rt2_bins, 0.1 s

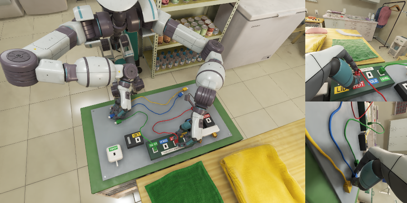R 626 -195 26, 7 -73 -68, 100 10 0, 2, tips 22 42 153, 24 75 154, 9 54 90. L 899 61 67, -2 -63 -78, -100 5 -2, 2, tips 23 -42 153, 27 -74 154, 9 -55 82. Base. Camera 1080 -191 840, -48 24 -85, 37 93 5

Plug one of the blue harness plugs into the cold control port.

0 128 128 128 128 128 128 255 128 130 127 128 125 126 128 128 127 128 128 126 128 128 128 255 128 128 128 128 128 128 128 128 128 128 128 128
